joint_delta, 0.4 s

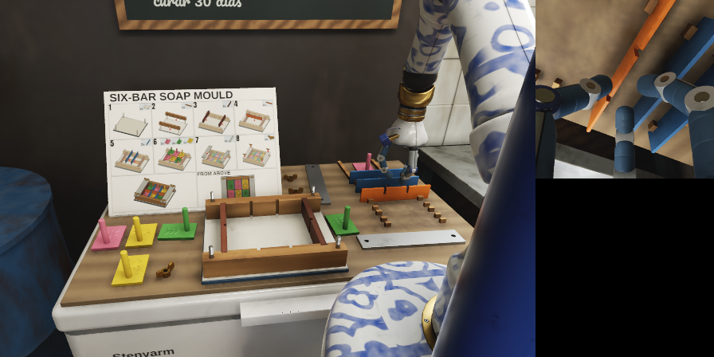R joints 4 43 -15 89 13 50 -24, 565 -129 935, 0 0 -100, 100 0 0, 26, tips 0 -21 147, 18 10 147, -18 10 146. Torso joints 585. Base. Camera -184 301 1336, 88 -11 -46, -12 -99 1

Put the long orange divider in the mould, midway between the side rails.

R505527508505506467496494t500504500i497498500m503498500 B500500500
